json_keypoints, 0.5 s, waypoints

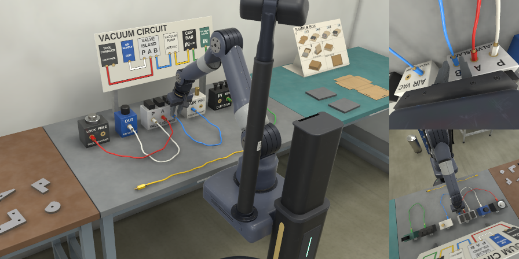R 620 5 937, 34 0 -94, 2 100 0, 27. Base. Camera -819 902 1867, 70 -49 -52, -56 -83 4
{"arm": {"points": [578.5, 4.9, 1049.4, 619.3, -18.8, 936.6, 620.1, 27.8, 936.8]}, "base": [0.0, 0.0, 0.000]}

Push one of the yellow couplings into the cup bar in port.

{"arm": {"points": [489.6, -34.3, 1080.5, 516.8, -75.3, 967.9, 538.6, -26.3, 968.0]}, "base": [-0.1, 0.0, 0.000]}
